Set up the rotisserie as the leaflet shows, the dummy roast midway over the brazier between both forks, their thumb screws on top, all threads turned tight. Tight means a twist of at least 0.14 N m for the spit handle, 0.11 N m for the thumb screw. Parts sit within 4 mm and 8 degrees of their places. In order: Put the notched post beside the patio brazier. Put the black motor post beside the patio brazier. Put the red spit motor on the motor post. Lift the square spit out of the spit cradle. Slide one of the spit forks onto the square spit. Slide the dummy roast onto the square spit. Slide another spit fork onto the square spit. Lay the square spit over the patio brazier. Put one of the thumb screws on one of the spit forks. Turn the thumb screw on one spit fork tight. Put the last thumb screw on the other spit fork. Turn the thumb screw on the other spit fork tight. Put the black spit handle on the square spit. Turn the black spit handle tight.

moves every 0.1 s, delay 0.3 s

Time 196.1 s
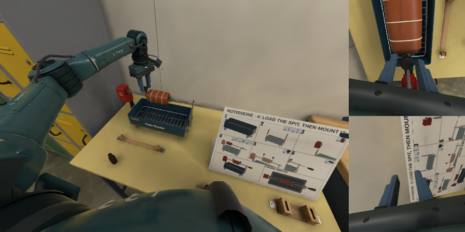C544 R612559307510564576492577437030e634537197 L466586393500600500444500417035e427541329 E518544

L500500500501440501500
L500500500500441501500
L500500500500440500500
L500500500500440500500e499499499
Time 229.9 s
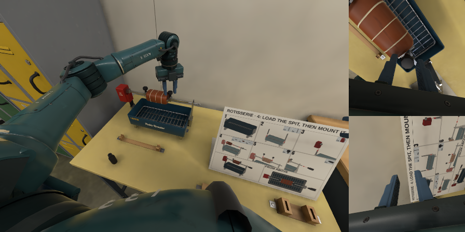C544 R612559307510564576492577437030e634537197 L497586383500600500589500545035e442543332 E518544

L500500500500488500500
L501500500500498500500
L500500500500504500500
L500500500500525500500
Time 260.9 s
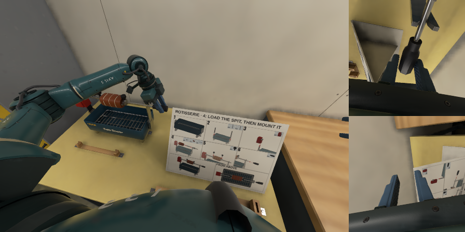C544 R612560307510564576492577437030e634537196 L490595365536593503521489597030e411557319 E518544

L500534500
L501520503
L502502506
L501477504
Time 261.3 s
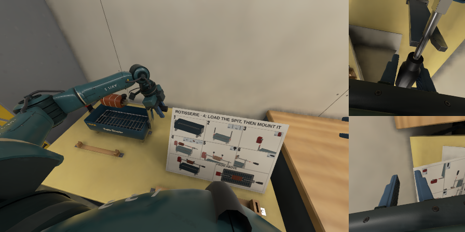C544 R612560307510564576492577437030e634537196 L490604366536593503521489597030e411560318 E518544

L500460498
L498468492
L497488489
L498511493
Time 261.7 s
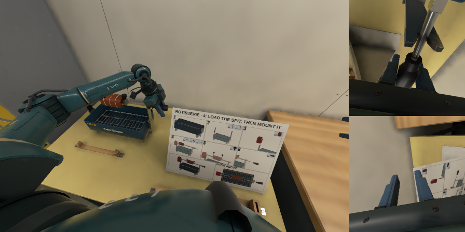C544 R612560307510564576492577437030e634537196 L491602368535593502521490597029e413560320 E518544

L500526498
L500535499
L500534500
L501521504
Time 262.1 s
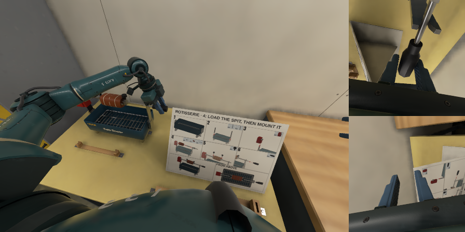C544 R612560307510564576492577437030e634537196 L490598365536593503520489597030e411558319 E518544

L502502506
L501476504
L500459499
L498468492
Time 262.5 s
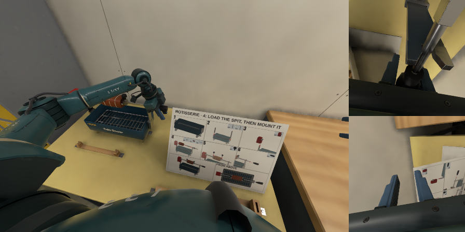C544 R612560307510564576492577437030e634537196 L490608367535594502521490597029e412562319 E518544

L497489489e491491497
L498511493e495500497
L500526498
L500535499
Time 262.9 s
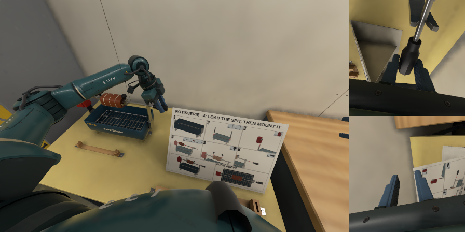C544 R612560307510564576492577437030e634537197 L490596366535593503521490597029e412558320 E518544

L500534500
L501521503
L502503506
L501477504
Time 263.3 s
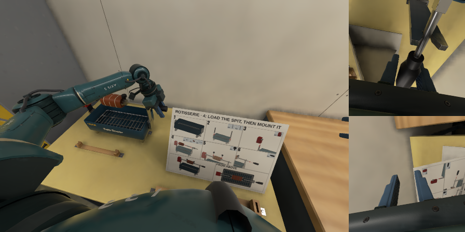C544 R612560307510564576492577437030e634537196 L490605366536593503521489597030e411559319 E518544

L500458499
L498467492
L497489489
L499511494
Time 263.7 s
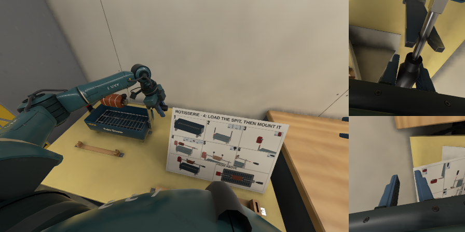C544 R612560307510564576492577437030e634537196 L491602368536593502521490597029e413560320 E518544

L500526498
L500534499
L500534500
L501521503
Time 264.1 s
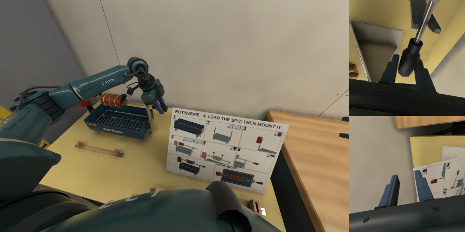C544 R612560307510564576492577437030e634537196 L490598365536593503520489597030e410557319 E518544

L502503506
L501478504
L500459498
L498467492
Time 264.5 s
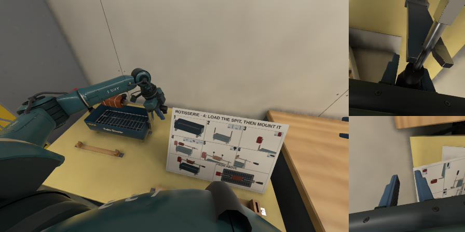C544 R612560307510564576492577437030e634537196 L490608367535593502521490597029e412561319 E518544

L497489489
L499511493
L500526498
L500535499
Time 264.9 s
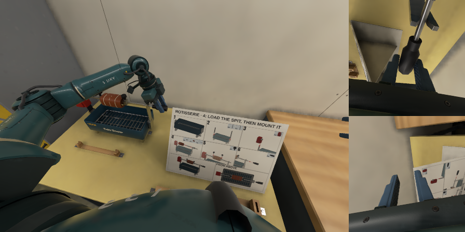C544 R612560307510564576492577437030e634537197 L490596366535593503521490597029e411557320 E518544

L501534500
L502521503
L501504506
L496481505
